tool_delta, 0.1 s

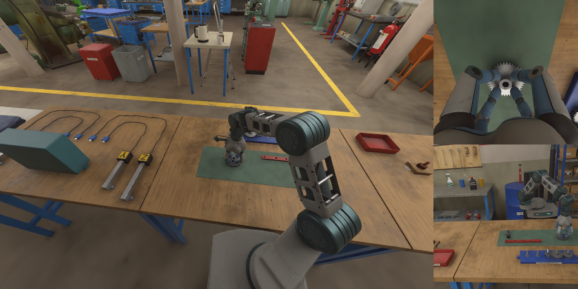R 93 666 510, 0 100 0, 79 0 61, 35, tips 0 -27 158, 27 0 158, 0 27 158, -27 0 158. Base. Camera 697, 0 74 68, 100 0 0

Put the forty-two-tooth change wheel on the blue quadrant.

R499500500500500500493t500505500i495500500m500495500r505500500
